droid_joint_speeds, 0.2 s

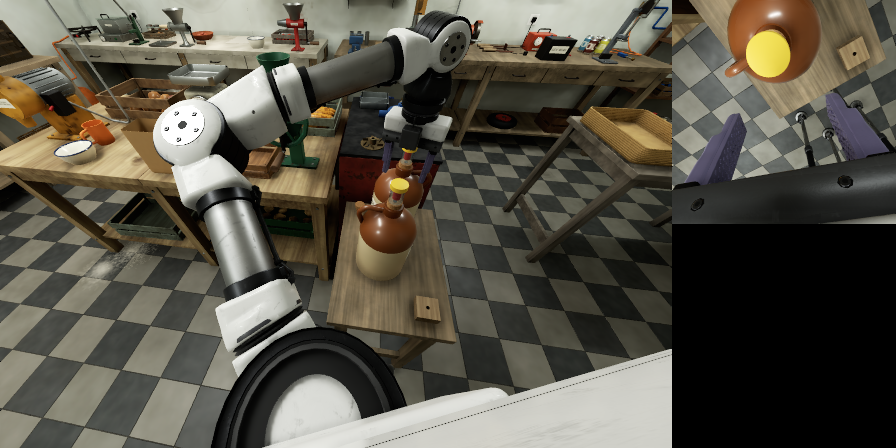R joints -23 112 72 103 64 101 134, 616 -248 443, 0 -1 -100, -64 -77 1, 71. Torso joints 635. Base. Camera 246 -16 743, 64 -13 -76, -21 -98 0

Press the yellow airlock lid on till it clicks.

[-0.08, 0.01, -0.08, 0.11, -0.06, 0.02, -0.06, 0.27, 0.001, 0.000, 0.000, 0.00]
